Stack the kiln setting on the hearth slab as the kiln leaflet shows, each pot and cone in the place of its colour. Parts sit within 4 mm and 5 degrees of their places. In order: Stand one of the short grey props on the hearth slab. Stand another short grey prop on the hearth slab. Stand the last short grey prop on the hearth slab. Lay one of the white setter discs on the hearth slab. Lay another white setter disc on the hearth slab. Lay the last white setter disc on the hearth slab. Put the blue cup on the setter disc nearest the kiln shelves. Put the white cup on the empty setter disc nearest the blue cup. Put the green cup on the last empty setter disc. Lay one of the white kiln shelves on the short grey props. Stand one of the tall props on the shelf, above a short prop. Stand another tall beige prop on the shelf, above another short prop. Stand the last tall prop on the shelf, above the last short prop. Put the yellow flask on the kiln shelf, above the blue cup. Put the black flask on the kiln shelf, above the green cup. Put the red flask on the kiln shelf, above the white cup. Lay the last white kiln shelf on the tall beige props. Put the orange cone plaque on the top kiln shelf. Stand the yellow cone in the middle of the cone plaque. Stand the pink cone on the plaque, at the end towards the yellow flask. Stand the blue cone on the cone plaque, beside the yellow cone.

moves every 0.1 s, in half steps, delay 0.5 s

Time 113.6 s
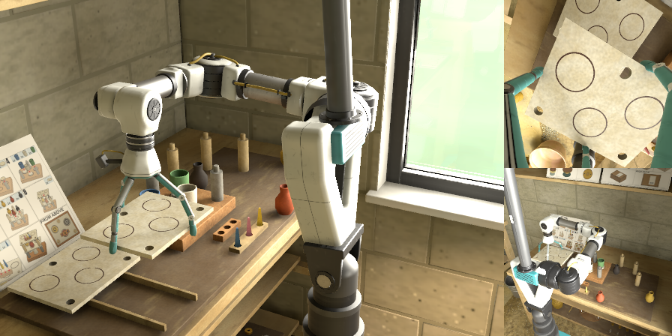C525 R438685572495600492546510588175t500402694i600552687m400552687e475622660

R511480628e582500579
R511482630t500507502e583504573
R511484630e587506570
R509488630e588508566
R511492626e583510557
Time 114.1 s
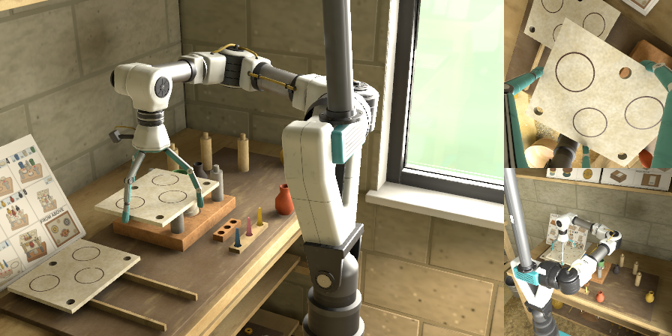C525 R440682599495599491546510588175t500402694i600552687m400552687e490621680

R509500616m537491511e576510548
R509506598e567510538
R507516574e554512530
R504520548i462491511e537512520
R501516524e520512512
